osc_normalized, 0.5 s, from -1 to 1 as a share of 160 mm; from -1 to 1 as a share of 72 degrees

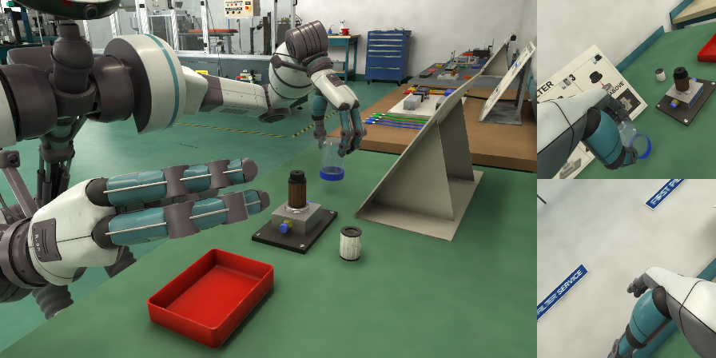R 755 -131 251, 41 91 5, 83 -39 40, 119, tips 21 -13 152, 30 130 154, 6 130 155. L 512 419 117, 0 -1 -100, -99 11 0, 47, tips 22 -24 153, 34 -92 155, 9 -91 155. Camera 1020 -345 393, -64 68 -37, 73 68 -2

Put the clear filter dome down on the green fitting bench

[0.000, 0.000, 0.000, 0.000, 0.000, 0.000, -1.00, 0.000, 0.000, 0.000, 0.000, 0.000, 0.000, 0.000, 0.000, 0.000, 0.000, 0.003, -0.183, 0.000, 0.000, 0.000, 0.46, 0.000, 0.000, 0.000, 0.000, 0.000, 0.000, 0.000, 0.000, 0.000]
